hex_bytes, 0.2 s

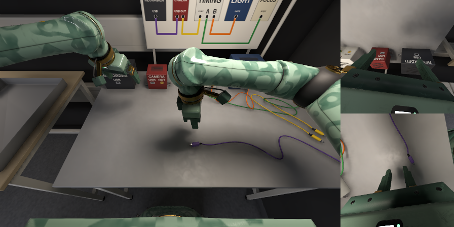R 89 371 256, 23 97 -2, -18 3 -98, 32. L -184 310 419, 10 91 41, -97 -1 25, 110. Base. Head 0 52. Camera 463, 0 79 61, 100 0 0

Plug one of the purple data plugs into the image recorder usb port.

7B398E87B8CB95D595B68800800800800800800000800800800800800
